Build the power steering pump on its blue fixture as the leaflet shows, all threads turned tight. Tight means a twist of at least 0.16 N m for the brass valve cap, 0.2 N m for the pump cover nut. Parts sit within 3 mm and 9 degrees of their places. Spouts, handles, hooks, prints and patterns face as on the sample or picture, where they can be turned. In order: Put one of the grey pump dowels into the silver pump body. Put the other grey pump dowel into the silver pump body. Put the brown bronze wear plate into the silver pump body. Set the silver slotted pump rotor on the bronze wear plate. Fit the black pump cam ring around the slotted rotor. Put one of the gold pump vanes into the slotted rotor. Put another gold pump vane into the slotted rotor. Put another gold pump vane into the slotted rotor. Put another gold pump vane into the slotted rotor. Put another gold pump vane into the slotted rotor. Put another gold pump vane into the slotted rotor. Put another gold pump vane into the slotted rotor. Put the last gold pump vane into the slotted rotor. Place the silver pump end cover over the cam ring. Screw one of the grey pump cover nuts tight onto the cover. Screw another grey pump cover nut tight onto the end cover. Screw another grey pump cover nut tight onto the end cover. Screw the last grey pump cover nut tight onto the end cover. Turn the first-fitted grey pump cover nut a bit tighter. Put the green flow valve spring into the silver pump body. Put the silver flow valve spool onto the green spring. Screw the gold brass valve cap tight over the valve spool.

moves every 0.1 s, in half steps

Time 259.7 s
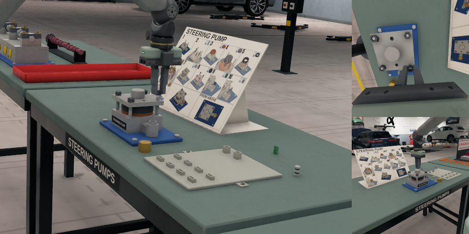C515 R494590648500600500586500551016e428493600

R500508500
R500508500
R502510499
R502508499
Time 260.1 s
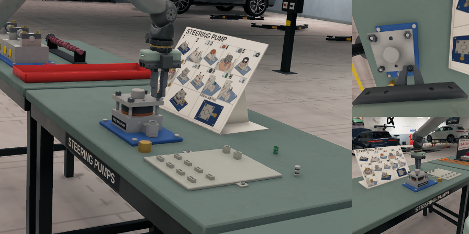C515 R494592648500600500586500551016e429493600

R500504500
R500502500
hold
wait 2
R500502500500508500500
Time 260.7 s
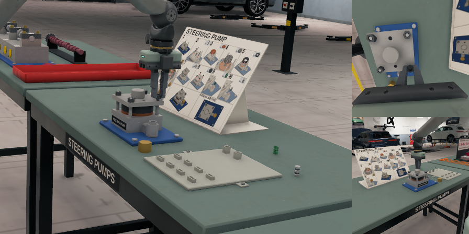C515 R494592648500600500586500551016e429493600

R500502500500546500500
R500502500500588500500
R500502500500606500500
R500502500500608500500
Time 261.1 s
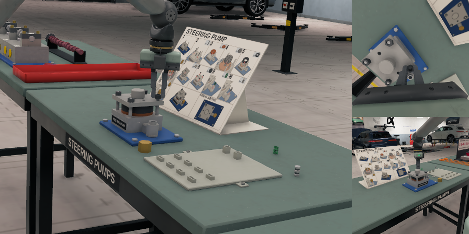C515 R494592648500600500600500497016e427493604

R500502500500608500500
R500502500500608500500
R500502500500610500500
R500502500500608500500
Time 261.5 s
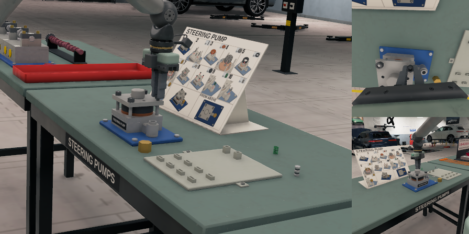C515 R494592648500600500565500424016e424493609

R500502500500608500500
R502502499500608500500
R502502499500608500500
R502502499499608498500
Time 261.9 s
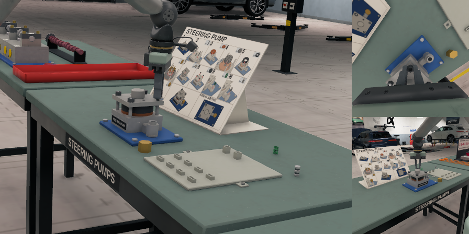C515 R494592648500600500487500401016e421494614

R501502497499610498500
R501502497500610500500
R501502497500608500500
R501502497499608498500e484508533
